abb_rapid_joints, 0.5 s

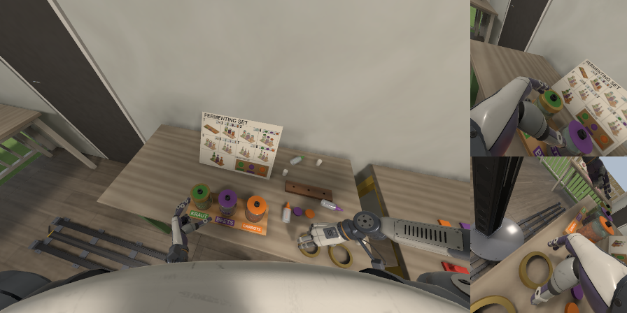R joints 37 81 -97 109 118 -28 -103, 238 -319 57, 0 0 -100, -4 100 0, 96, tips 15 -11 123, 24 105 125, 6 105 125, -10 41 66, -21 38 60. L joints -43 22 -26 124 95 34 -11, 332 142 174, 75 -57 -34, -61 -80 0, 96, tips 15 11 123, 24 -104 125, 6 -105 126, -10 -40 66, -21 -39 59. Torso joints 915. Base. Head 0 52. Camera 126 0 769, 62 0 -79, 0 -100 0
T_ROB_R: MoveAbsJ [36.8,80.8,-96.8,109.1,118.3,-27.5,-102.6], vmax, fine, tool0;
T_ROB_R: g_MoveTo 96.0;
T_ROB_R: Set_thumb [14.6,-10.8,123.4];
T_ROB_R: Set_index [24.1,104.8,124.7];
T_ROB_R: Set_middle [6.4,105.1,125.1];
T_ROB_R: Set_ring [-10.0,40.6,66.3];
T_ROB_R: Set_little [-21.4,38.5,59.6];
T_ROB_L: MoveAbsJ [-43.2,22.1,-25.8,123.9,95.2,34.4,-11.3], vmax, fine, tool0;
T_ROB_L: g_MoveTo 96.0;
T_ROB_L: Set_thumb [14.6,10.5,123.3];
T_ROB_L: Set_index [23.8,-104.5,124.6];
T_ROB_L: Set_middle [6.1,-105.1,125.5];
T_ROB_L: Set_ring [-10.0,-40.2,65.8];
T_ROB_L: Set_little [-21.1,-38.6,59.5];
Set_torso [914.8];
Set_base [0.0,0.0,0.0];
Set_head [-0.1,52.0];

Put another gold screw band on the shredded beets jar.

T_ROB_R: MoveAbsJ [35.6,78.6,-96.9,107.0,118.4,-26.2,-103.0], vmax, fine, tool0;
T_ROB_R: Set_thumb [14.7,-10.8,123.5];
T_ROB_R: Set_index [24.1,104.9,124.8];
T_ROB_R: Set_middle [7.2,104.9,125.1];
T_ROB_R: Set_ring [-10.1,40.6,66.4];
T_ROB_R: Set_little [-20.7,38.6,58.9];
T_ROB_L: MoveAbsJ [-43.2,22.1,-25.8,123.8,95.2,34.4,-11.4], vmax, fine, tool0;
T_ROB_L: Set_index [23.8,-104.4,124.6];
T_ROB_L: Set_middle [6.0,-105.0,125.5];
T_ROB_L: Set_ring [-10.0,-40.1,65.8];
T_ROB_L: Set_little [-20.8,-38.6,59.5];
